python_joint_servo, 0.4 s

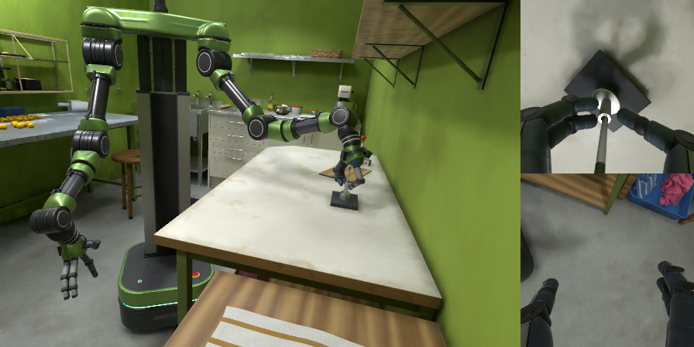R joints 10 24 45 13 -95 -6, 564 -246 585, 29 20 -94, 95 -21 24, 126, tips 0 -75 146, 12 74 147, -12 74 147. L joints 37 45 65 18 -76 149, 643 613 908, -5 2 -100, 99 11 -4, 21, tips 0 20 129, 12 -18 131, -12 -18 130. Torso joints 557. Base. Camera 1463 39 1236, -91 28 -30, 28 96 7
right.servo_j([0.175, 0.415, 0.789, 0.221, -1.659, -0.108])
right.gripper.move(0.126)
right.move_thumb(0.000, -0.075, 0.146)
right.move_index(0.012, 0.074, 0.147)
right.move_middle(-0.012, 0.074, 0.147)
left.servo_j([0.648, 0.781, 1.126, 0.310, -1.324, 2.602])
left.gripper.move(0.021)
left.move_thumb(0.000, 0.020, 0.129)
left.move_index(0.012, -0.018, 0.131)
left.move_middle(-0.012, -0.018, 0.130)
torso.move(0.557)
base.move(0.000, 0.000, 0.000)

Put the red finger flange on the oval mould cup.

left.servo_j([0.647, 0.792, 1.149, 0.307, -1.356, 2.614])
left.gripper.move(0.037)
left.move_thumb(0.000, 0.031, 0.129)
left.move_index(0.012, -0.029, 0.130)
left.move_middle(-0.012, -0.030, 0.130)
